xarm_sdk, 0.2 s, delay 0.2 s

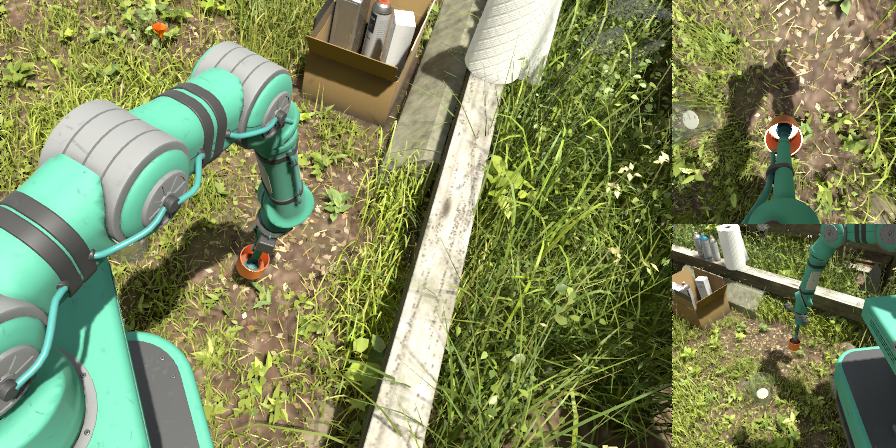R 461 399 108, -10 19 -98, 86 -48 -18, 0. Camera 199 -278 1257, 34 51 -79, 92 -37 15
arm.set_servo_cartesian([460.9, 398.6, 108.0, -169.3, -6.5, 59.4])
arm.set_gripper_position(0)

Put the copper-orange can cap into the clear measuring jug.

arm.set_servo_cartesian([406.9, 444.9, 161.8, -154.4, -10.7, 57.6])
